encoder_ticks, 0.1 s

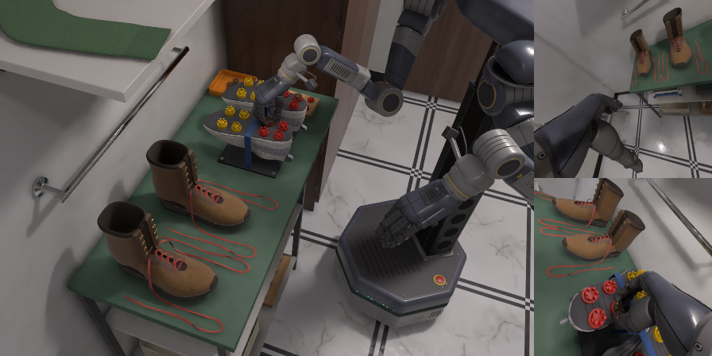R joints -39 38 40 94 -18 -86 -14, 558 -118 172, 0 0 -100, 99 11 0, 15, tips 14 30 124, 25 60 126, 6 61 125, -10 41 57, -22 41 52. L joints 89 70 -51 105 75 -95 3, 402 441 334, 0 0 -100, -100 0 0, 96, tips 15 12 123, 21 -106 124, 4 -106 125, -13 -107 122, -28 -104 102. Torso joints 631. Base. Camera 825 924 1144, -16 -63 -76, -97 23 1
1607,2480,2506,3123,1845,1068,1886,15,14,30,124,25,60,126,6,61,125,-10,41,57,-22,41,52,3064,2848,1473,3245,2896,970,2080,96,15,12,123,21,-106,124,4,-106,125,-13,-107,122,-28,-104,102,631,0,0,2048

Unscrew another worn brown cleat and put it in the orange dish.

1696,2499,2502,3080,2018,1000,1617,1,17,41,121,23,51,123,6,57,123,-10,43,56,-22,42,51,3063,2848,1472,3244,2895,971,2079,96,15,12,123,21,-106,124,4,-106,125,-13,-107,122,-28,-104,102,631,0,0,2048
